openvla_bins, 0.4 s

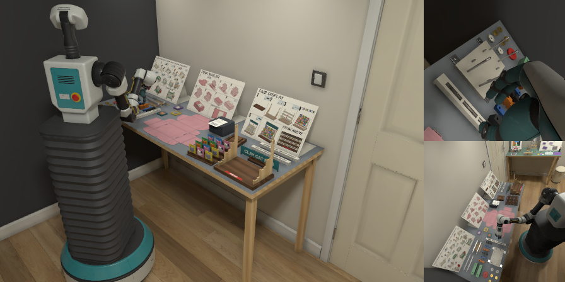R -463 -262 2326, 4 77 63, -83 -33 44, 33, tips 15 23 124, 24 71 126, 6 71 125, -10 40 66, -21 39 60. Base. Camera 1798, 0 -88 -47

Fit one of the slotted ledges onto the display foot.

128 128 128 128 128 128 86 128 128 128 128 128 128 128 128 128 128 128 128 128 128 128 123 140 138
